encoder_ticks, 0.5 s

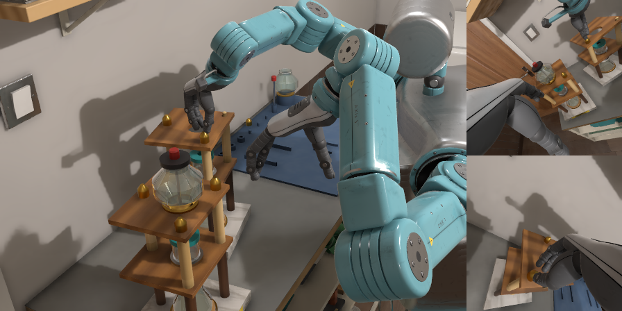R joints 131 -3 -97 67 85 -106 103, 553 -4 340, 0 0 -100, 76 -66 0, 11, tips 15 34 125, 24 59 125, 6 60 125. L joints 124 64 -50 130 105 -115 67, 341 269 401, 0 0 -100, -100 0 0, 96, tips 15 12 123, 21 -106 124, 4 -106 125. Torso joints 248. Base. Camera 280 1045 878, 17 -85 -50, -98 -17 -6
3538,2015,948,2807,3021,844,3225,11,15,34,125,24,59,125,6,60,125,3459,2780,1482,3529,3240,738,2814,96,15,12,123,21,-106,124,4,-106,125,248,0,0,2048

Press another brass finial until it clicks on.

3534,2017,947,2814,3018,847,3231,0,15,42,125,24,51,126,6,52,125,3459,2780,1482,3529,3240,738,2814,96,15,12,123,21,-106,124,4,-106,125,248,0,0,2048
